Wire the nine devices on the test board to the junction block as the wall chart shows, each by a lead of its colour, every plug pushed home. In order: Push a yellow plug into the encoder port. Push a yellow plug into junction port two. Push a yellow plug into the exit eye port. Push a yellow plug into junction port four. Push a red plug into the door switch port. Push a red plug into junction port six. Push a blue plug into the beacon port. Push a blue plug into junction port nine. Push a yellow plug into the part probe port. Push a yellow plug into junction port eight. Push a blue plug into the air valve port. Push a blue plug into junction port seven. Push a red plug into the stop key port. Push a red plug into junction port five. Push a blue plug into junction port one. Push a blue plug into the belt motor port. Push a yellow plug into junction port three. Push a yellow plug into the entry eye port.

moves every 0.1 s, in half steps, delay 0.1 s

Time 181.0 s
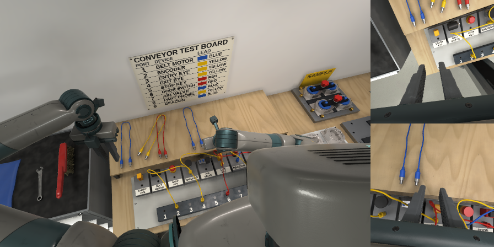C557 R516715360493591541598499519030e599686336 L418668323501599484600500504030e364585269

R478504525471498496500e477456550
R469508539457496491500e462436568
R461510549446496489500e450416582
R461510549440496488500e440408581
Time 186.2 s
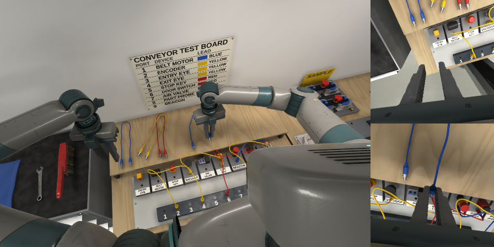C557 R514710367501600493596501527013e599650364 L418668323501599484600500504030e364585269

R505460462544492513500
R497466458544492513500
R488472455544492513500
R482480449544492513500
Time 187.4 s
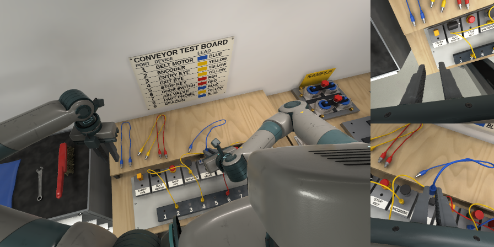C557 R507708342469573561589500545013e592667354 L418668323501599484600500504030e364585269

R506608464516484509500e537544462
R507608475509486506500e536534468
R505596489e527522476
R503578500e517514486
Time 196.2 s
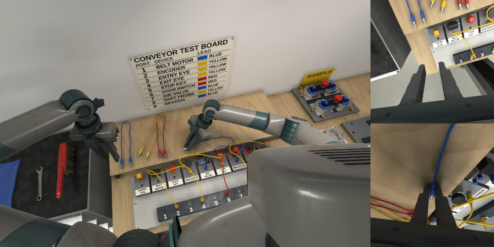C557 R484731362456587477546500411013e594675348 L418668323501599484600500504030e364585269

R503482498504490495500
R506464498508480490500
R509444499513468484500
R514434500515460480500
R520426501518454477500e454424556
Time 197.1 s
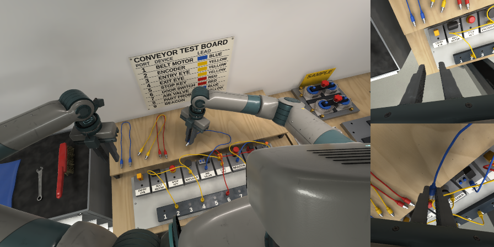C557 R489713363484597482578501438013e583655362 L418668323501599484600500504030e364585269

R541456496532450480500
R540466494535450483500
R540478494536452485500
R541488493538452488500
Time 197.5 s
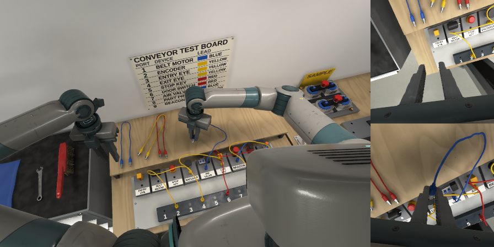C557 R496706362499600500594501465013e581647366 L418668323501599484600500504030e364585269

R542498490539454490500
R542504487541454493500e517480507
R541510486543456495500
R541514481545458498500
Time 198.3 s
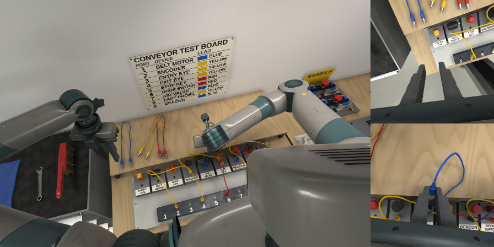C557 R508708358493588547599500515013e588645367 L418668323501599484600500504030e364585269

R540510453552470515500e513540481
R543506443551476518500e511564468
R543500436550484519500e524596447
R541498437540490516500e557628414
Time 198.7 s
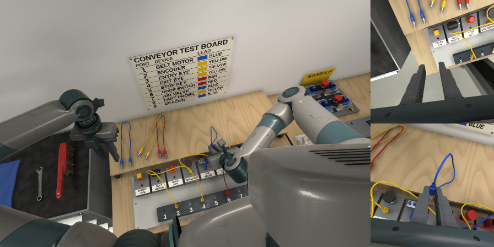C557 R515711350476569568594500534013e591653363 L418668323501599484600500504030e364585269

R539496444531496513500e580630398
R539496451527500511500e584612397
R541496450524502510500e573590402
R549500437524502510500e575584391
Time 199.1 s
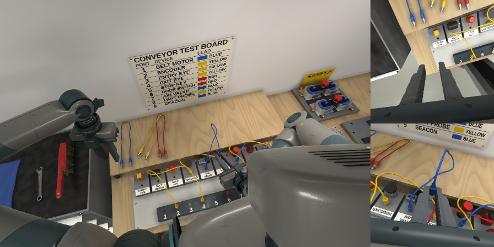C557 R521710340468551579593500538013e601674348 L418668323501599484600500504030e364585269

R560506422521504510500e587582373
R567516411517504507500e598574354
R567528411512506504500e603560347
R564548416503506500500e603542347
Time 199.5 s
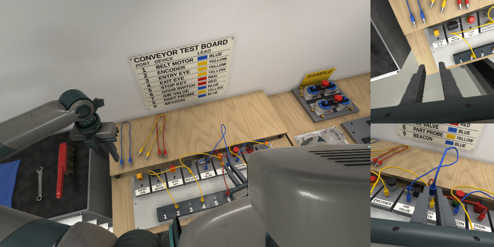C557 R530712328467540585593501536013e616689326 L418668323501599484600500504030e364585269

R558566426495506496500e595524356
R548582440488506496500e579510376
R537588452484506494500e563502398
R528586466482504495500e545500422
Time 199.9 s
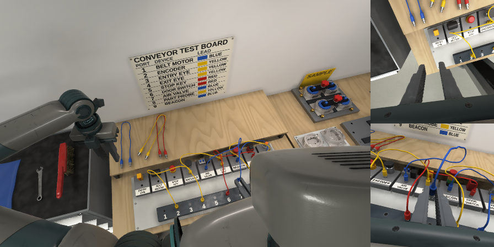C557 R540722314471541586595500532013e632695301 L418668322501599484600500504030e364585269

R517570476484502494500e532498444
R510544486
hold
hold
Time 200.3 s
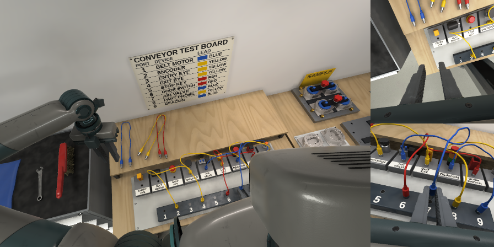C557 R544735309474550583595500530013e638694289 L418668323501599484600500504030e364585270

hold
hold
hold
hold
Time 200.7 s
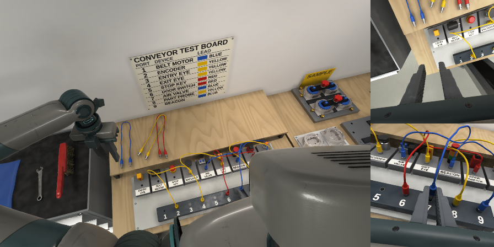C557 R544735309474550582595500530013e638694289 L418668323501599484600500504030e364585270

hold
R500500500
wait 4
R502502496
R502506496
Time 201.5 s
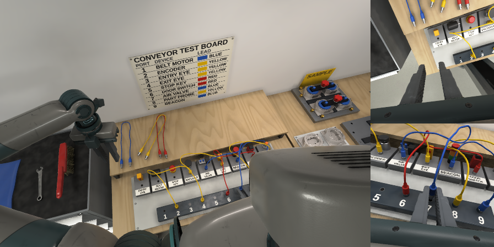C557 R544736310474550583595500530013e638695289 L418668323501599484600500504030e364585270

R502510496
R503512498
R503512498498500501500
R503512498
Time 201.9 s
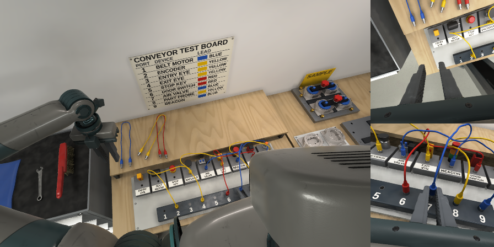C557 R544737309474550583595500530013e638695289 L418668323501599484600500504030e364585270

R502514499
R502516499
R502518499
R502520499
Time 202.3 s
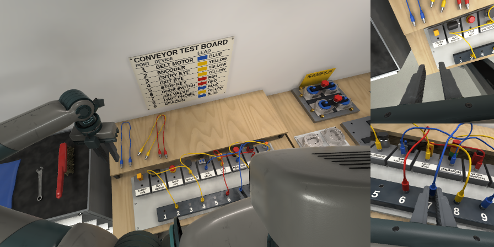C557 R544739309474549583595501530013e638695288 L418668323501599484600500504030e364585270

R502520499
hold
R502512499
R502508499
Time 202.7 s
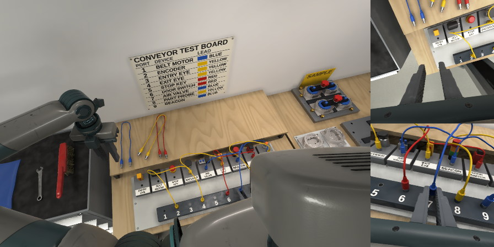C557 R544740309474548584595500530013e638695288 L418668322501599484600500504030e364585270

R502504499
R502498499
R502496499
hold
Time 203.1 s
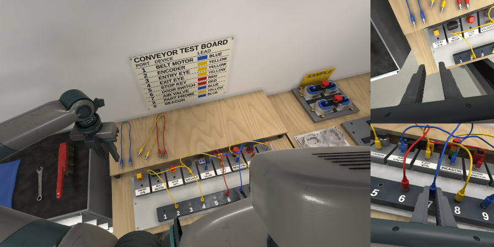C557 R544740309474550583595500530013e638695288 L418668323501599484600500504030e364585270

hold
R503496498501500502514
R503496498503500500510
hold
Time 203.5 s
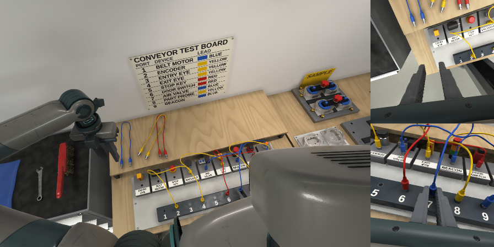C557 R544739309474551582595501530027e638695288 L418668323501599484600500504030e364585270

hold
R500494497
R503460490507494503500e510494508
R506420481515486504500e526482509
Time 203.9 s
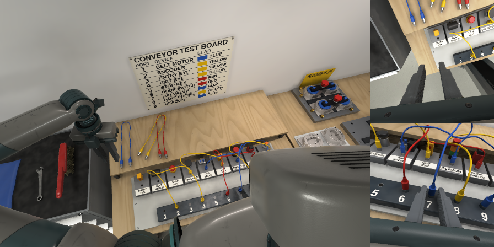C557 R544739309474550583595500530023e639694288 L418668323501599484600500504030e364585270

R511406480519476506500e545466520
R512416489517470507506 L504498499
R514428510516466509500 L508506504
R516430530516462509500 L514516512497498500500
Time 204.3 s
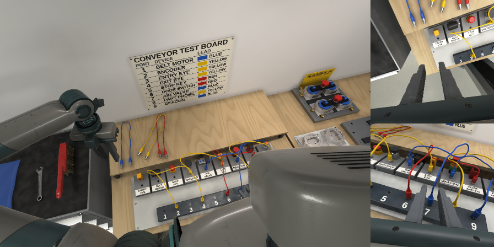C557 R545726307463542583591500541030e645690290 L418668323501599484600500504030e364585270

R523432550513462508500 L522528521496496501500
R529434565511460509500e592364580 L528536529493496500500
R532440578507462507500e593344574 L534544535493496500500
R535446585504462502500e590332559 L537550540492496499500
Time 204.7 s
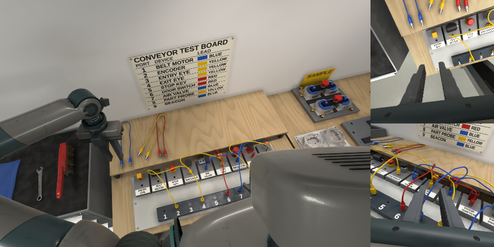C557 R549713316440533573578500563029e664665305 L422673327501598480600500506030e368585280

R539452590499464498500e583326535 L541558542490494500500
R541458593495466493500 L544562545489494498500
R542460595491470487500 L546564548487492499500
R544462594487474482500 L546566551489494498500
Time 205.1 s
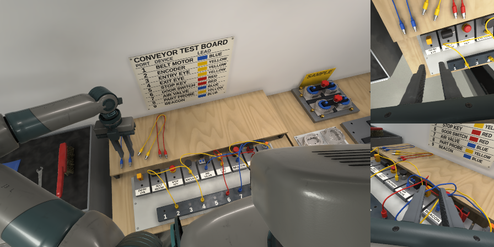C557 R555705330428533561564500577029e675643310 L428682334502597474600501509030e373588292

R538464579486480480500 L541558545489494498500
R531468559487486482500 L532546536492496499500
R524472544489490484500 L527538528493496497500e536522551
R520472540491492484500 L524534524494496499500
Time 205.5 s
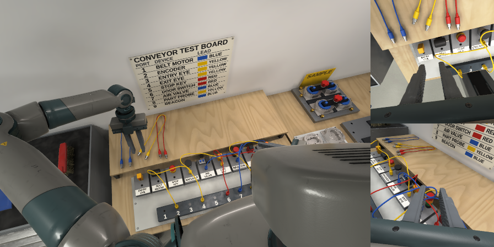C557 R562700345425546548554499584029e682622305 L435692342504594467599501512030e381594306

R520474535491492484500 L520530522496496498500
R519478531492494486500 L519528521496498498500
R517478527491496487500 L518524519496498498500
R516478526492498486500 L517524517496498501500
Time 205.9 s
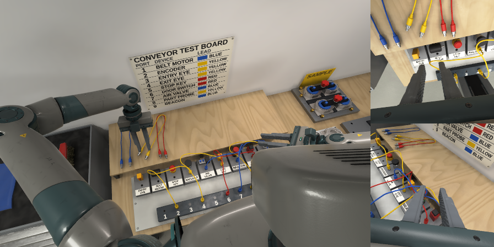C557 R566696352428555541549499587029e684614303 L439698347505593463599500514030e386597313

R516478526492498486500 L517524517496498501500
R517478525492496486500 L517524517496498501500
R520476525491496484500 L518526519496498498500
R522472524491496484500 L519528521496496498500
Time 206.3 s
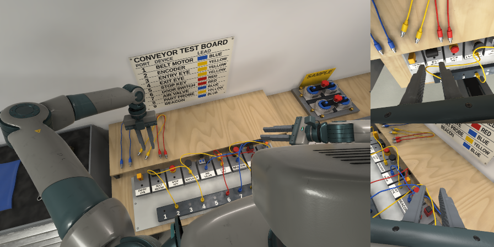C557 R569692358433564537548499588029e685610303 L443703351506591460599501516030e392602320

R522470524490496482500 L520530522494496499500
R526468526490494482500 L522530524494496499500
R533458533491492480500 L528538529493496497500
R541446537491488480500 L532546536492496499500
